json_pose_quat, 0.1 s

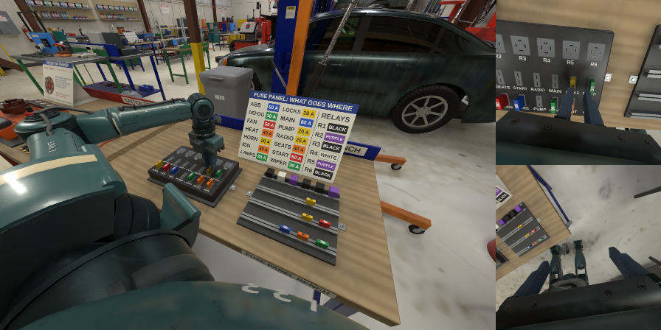R 393 -200 440, 0 0 -100, 0 -100 0, 110. L 341 474 100, -1 0 -100, 17 -99 0, 19. Base. Head 43 40. Camera 91 58 486, 56 52 -64, 68 -73 0
{"right": {"position": [0.393, -0.200, 0.440], "rotation": [0.000, -1.000, 0.001, 0.000], "gripper": 0.110}, "left": {"position": [0.341, 0.474, 0.100], "rotation": [0.002, -0.996, -0.086, 0.003], "gripper": 0.019}, "base": [0.000, 0.000, 0.000], "head": [0.751, 0.698]}

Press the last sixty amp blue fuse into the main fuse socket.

{"left": {"position": [0.341, 0.440, 0.101], "rotation": [0.002, -1.000, 0.001, 0.002], "gripper": 0.022}, "head": [0.749, 0.697]}
